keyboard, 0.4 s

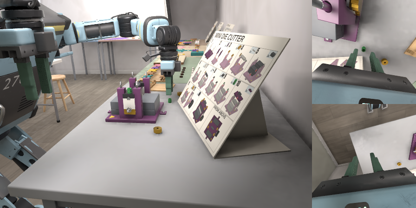R -242 124 469, 0 100 -1, 18 1 98, 37. L 42 261 906, 0 100 0, 17 0 98, 36. Base. Camera 311, -1 33 94, 100 4 0

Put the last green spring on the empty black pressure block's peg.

L> a1 f12 s1
